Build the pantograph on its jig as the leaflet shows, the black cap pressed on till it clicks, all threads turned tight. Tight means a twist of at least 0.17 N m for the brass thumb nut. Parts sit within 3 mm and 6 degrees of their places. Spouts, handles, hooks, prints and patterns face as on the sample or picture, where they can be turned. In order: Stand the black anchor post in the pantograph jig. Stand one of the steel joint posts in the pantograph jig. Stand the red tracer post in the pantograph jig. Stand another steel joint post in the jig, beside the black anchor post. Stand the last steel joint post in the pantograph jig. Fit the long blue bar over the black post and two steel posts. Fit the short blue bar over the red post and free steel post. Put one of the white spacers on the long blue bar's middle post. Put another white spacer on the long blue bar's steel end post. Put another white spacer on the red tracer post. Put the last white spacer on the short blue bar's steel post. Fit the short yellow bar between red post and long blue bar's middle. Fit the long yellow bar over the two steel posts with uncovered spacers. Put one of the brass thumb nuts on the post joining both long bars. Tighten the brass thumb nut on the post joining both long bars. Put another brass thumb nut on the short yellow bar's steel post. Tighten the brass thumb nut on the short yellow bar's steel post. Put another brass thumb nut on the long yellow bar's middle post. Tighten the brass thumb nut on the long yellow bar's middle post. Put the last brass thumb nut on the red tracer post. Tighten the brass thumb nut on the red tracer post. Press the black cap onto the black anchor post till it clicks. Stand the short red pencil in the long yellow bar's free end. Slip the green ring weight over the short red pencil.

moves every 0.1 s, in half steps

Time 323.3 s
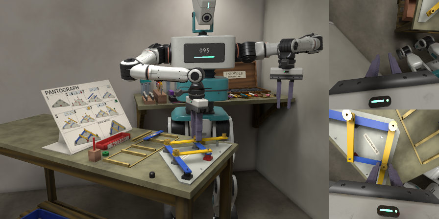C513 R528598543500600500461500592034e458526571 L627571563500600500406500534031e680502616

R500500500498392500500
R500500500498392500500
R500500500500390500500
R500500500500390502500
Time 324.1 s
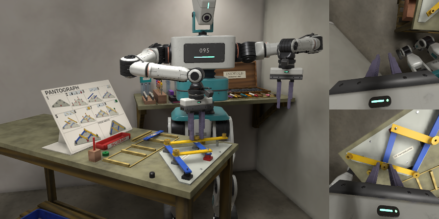C513 R528598543501600499411500454034e458522571 L627571563500600500406500534031e680502616

R500500500500390502500e500486498
R500500500500390500500
R500500498500392500500
R500500500500392500500
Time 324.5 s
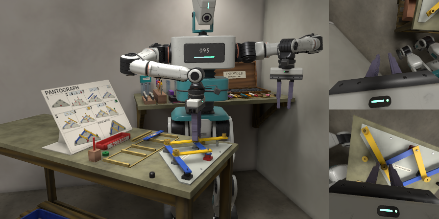C513 R528598543500600499473500404034e458520570 L627571563500600500406500534031e680502616

R500500500500390500500
R500500500498390500500
R500500500498392500500
R500500500500392502500
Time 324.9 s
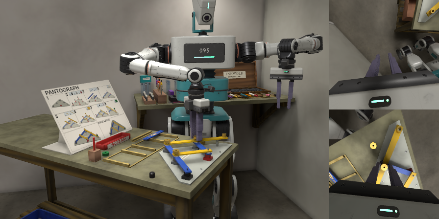C513 R528598543501600499543499410034e458519570 L627571563500600500406500534031e680502616

R500500500500390502500
R500500500500390500500
R500500500500390500500e502486498
R500500500498392502500
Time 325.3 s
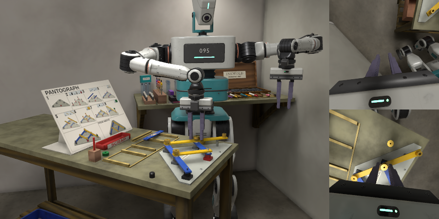C513 R528598543501600500596499471034e458517570 L627571564500600500406500534031e680502616

R502498500498392500500
R500500500500390500500
R498500500500390502500
R500500500498390502500
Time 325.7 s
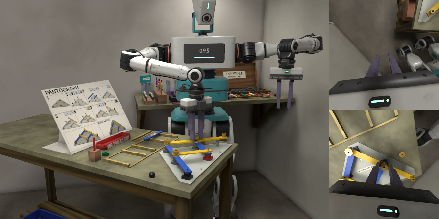C513 R528598543501600499581500559034e458516570 L627571563500600500406500534031e680502616

R500500500498398500500
R500500500500438500500
R500500500500478500500
hold
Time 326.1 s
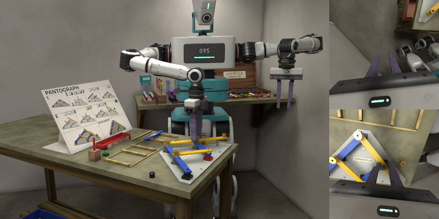C513 R528598543501600499553500585034e458516570 L627571563500600500406500534031e680502616

R500500500500500500479
hold
hold
hold
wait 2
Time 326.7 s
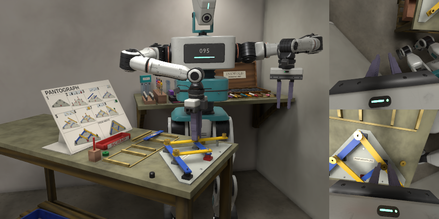C513 R528598543501600499553500585024e458516570 L627571563500600500406500534031e680502616

R500500500500508500500
R500500500500546500500
R500500500500586500500
R500500500502606500500
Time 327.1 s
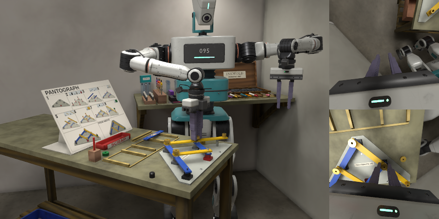C513 R528598543501600499578500563024e458516570 L627571563500600500406500534031e680502616

R500500500502608500500
R500500500500608500500
R500500500500610498500e500498500
R500500500502610498500
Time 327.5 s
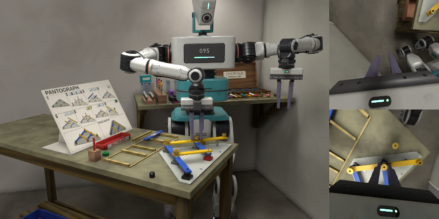C513 R528598543500600499599499486024e458517570 L627571563500600500406500534031e680502616

R500500502502610498500
R500500502500610500500
R500500500500608500500
R500500500502608498500
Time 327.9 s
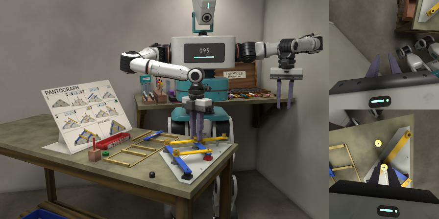C513 R528598543500600499557499418024e458518570 L627571563500600500406500534031e680502616

R500500500502610498500
R500498502500610500500
R500498502500610500500
R500498502502608498500
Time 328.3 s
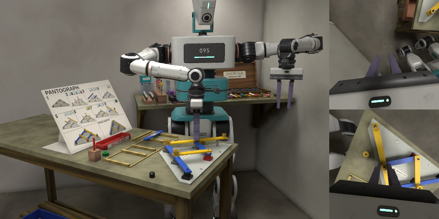C513 R528598543500600499478499402024e458520570 L627571563500600500406500534031e680502616

R500500500502608498500e500500500
R500500500502610498500
R500498502500610500500
R500498502500610500500
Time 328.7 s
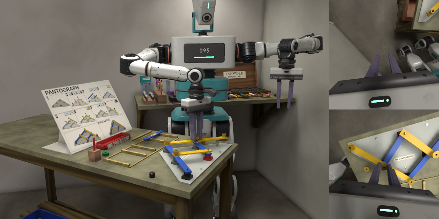C513 R528598543500600499414500450024e458521571 L627571563500600500406500534031e680502616

R502498502502608498500
R502500500502608498500
R502500500502610498500
R502498500500610500500
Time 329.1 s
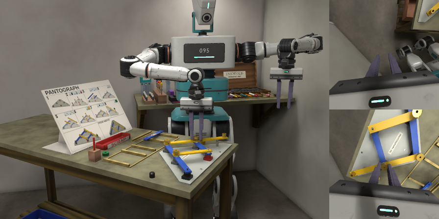C513 R528598543500600499404501529024e458523571 L627571563500600500406500534031e680502616

R500498500500610500500
R500498500500608498500
R500498500500608498500
R500498500500610498500
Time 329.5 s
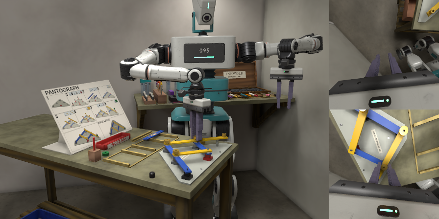C513 R528598543500600499456501590024e458526571 L627571563500600500406500534031e680502616

R502498500502602500510e502504500
R500498500502564500500
hold
hold
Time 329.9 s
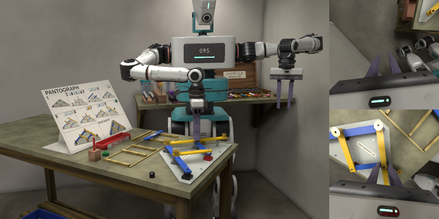C513 R528597543500600500503500600034e458526571 L627571563500600500406500534031e680502616

R500502500500500500500
R500502500
hold
hold
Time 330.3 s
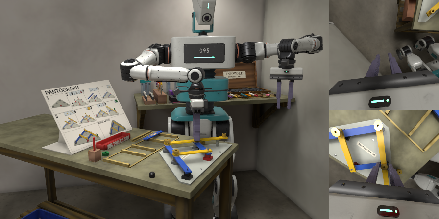C513 R528598543500600499504500600034e458526571 L627571563500600500406500534031e680502616

R500500500500454500500
R500500500498408500500
R500500500498392500500
R500500500500392500500
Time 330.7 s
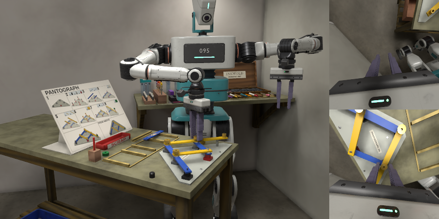C513 R528598543501600499443501582034e458525571 L627571564500600500406500534031e680502616

R500500500500392502500
R500500500500390502500
R500500500500390500500
R500500500498392500500
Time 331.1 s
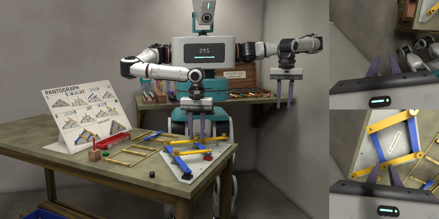C513 R528598543500600500401500514034e458523571 L627571563500600500406500534031e680502616

R500500500498392500500
R500498500500390500500e500484498
R500500500500390500500
R500500500500390500500
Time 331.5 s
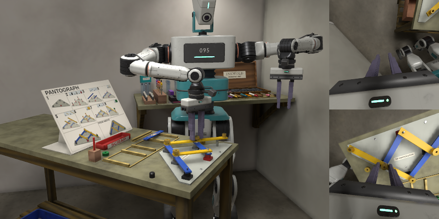C513 R528598543501600499422500437034e458521571 L627571563500600500406500534031e680502616

R500500500500392500500
R500500500498392500500
R500500500498390502500
R500500500500390502500
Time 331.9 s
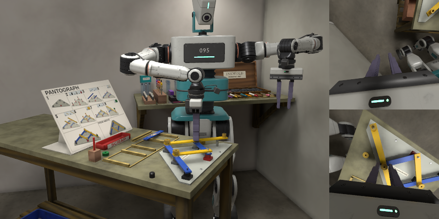C513 R528598543500600499483499401034e458519570 L627571564500600500406500534031e680502616

R500500500500392500500
R500500500500392500500
R500500500500390500500
R500500500500390502500
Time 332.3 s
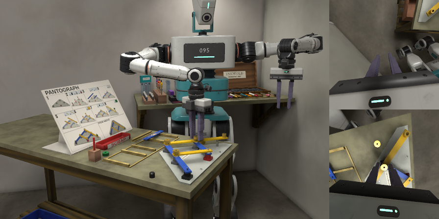C513 R528598543501600500569499427034e458518570 L627571563500600500406500534031e680502616

R500500500498390502500
R500500500498390500500
R500500500500392500500
R500500500500392502500e504490498
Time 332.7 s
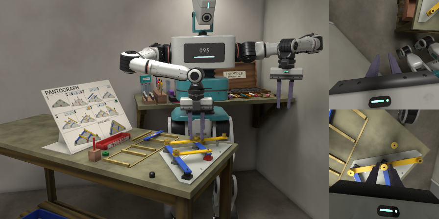C513 R528598543501600499600499501034e458517570 L627571563500600500406500534031e680502616

R500500500500390502500
R500498500500390500500
R500500500500392500500
R500500500498400500500
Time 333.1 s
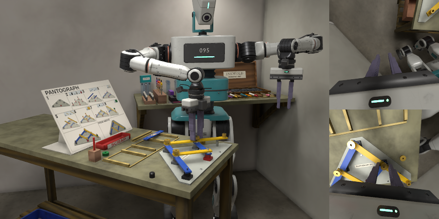C513 R528598543501600500568500573034e458516570 L627571563500600500406500534031e680502616

R500500500498436500500
hold
R500500500500496502500
R500500500500500500479
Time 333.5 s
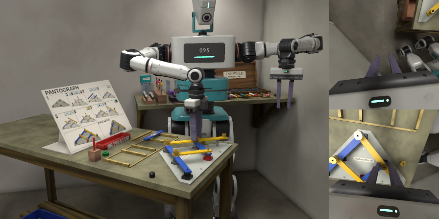C513 R528598543500600499553501585034e458516570 L627571563500600500406500534031e680502616

hold
hold
hold
hold
hold
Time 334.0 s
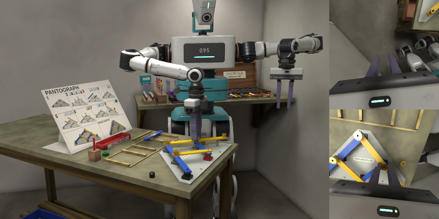C513 R528598543501600499553500585024e458516570 L627571563500600500406500534031e680502616

R500500500500508500500
R500500500500546500500
R500500500502586500500
R500500500502604500500e500498500
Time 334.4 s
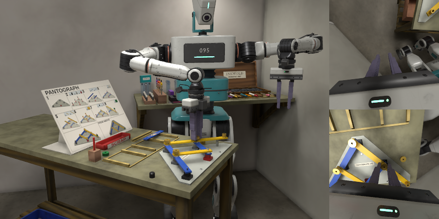C513 R528598543501600499578500563024e458516570 L627571563500600500406500534031e680502616

R500500500502608500500
R500500500500610500500
R500500500500610500500
R500500502502610498500
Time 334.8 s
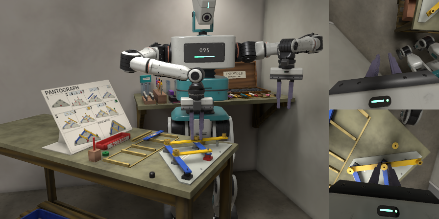C513 R528598543500600499599500486024e458517570 L627571563500600500406500534031e680502616

R500500502502610498500
R500500500500608500500
R500500500500608500500
R500500500502610498500e500504500
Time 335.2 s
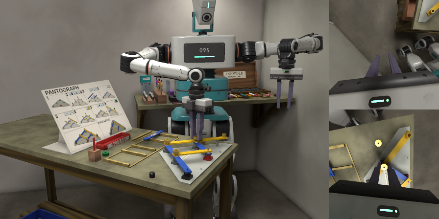C513 R528598543500600499557499418024e458518570 L627571563500600500406500534031e680502616

R500500500502610498500
R500500502500610498500
R500500502500610500500
R500500502502608498500
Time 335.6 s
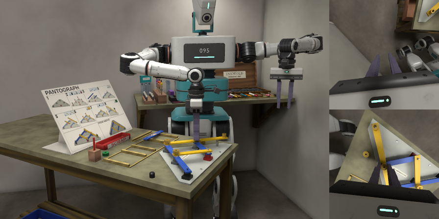C513 R528598543500600499478499402024e458520570 L627571563500600500406500534031e680502616

R500500502502608498500
R500500502502610500500
R500500502502610500500e500500500
R502500502502610498500
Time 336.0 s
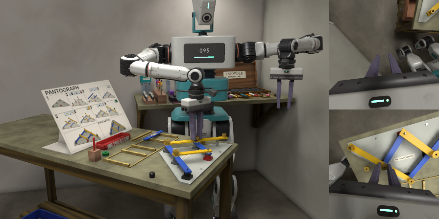C513 R528598543500600499414500450024e458521571 L627571563500600500406500534031e680502616

R502500502500608498500
R502500500500608500500
R502500500502610498500
R502500500502610498500
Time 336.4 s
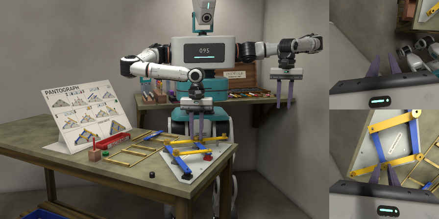C513 R528598543500600499404500529024e458523571 L627571563500600500406500534031e680502616

R502500500500610498500
R502500500500610498500
R500500500500608498500
R500500500502608498500
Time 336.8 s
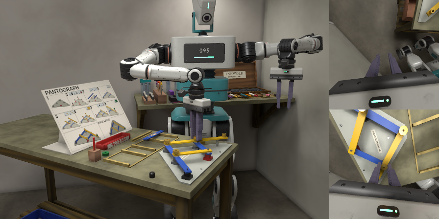C513 R528598543500600499456501590024e458525571 L627571563500600500406500534031e680502616

R500500500502602498510
R500500500500564500500e500500500
R500500500500522500500
R500500500500504500500
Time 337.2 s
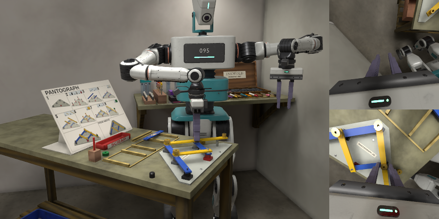C513 R528598543501600499504501600034e458526572 L627571564500600500406500534031e680502616

R500500500
hold
hold
R500500500500454500500
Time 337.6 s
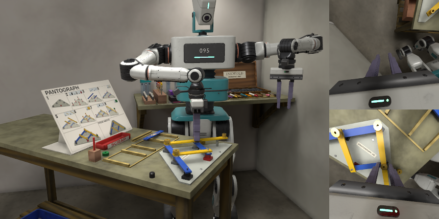C513 R528598543501600499500501600034e458526572 L627571563500600500406500534031e680502616

R500500500500408500500
R500500500500392502500
R500500500498390502500
R500500500498390500500
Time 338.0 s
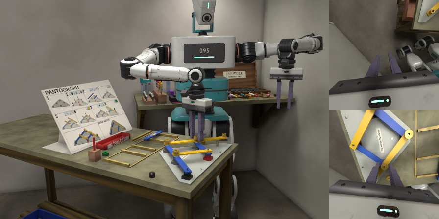C513 R528598543500600499427501569034e458524571 L627571563500600500406500534031e680502616

R500500500500392500500
R500498500500392500500
R500500500500390500500
R500500500500390502500
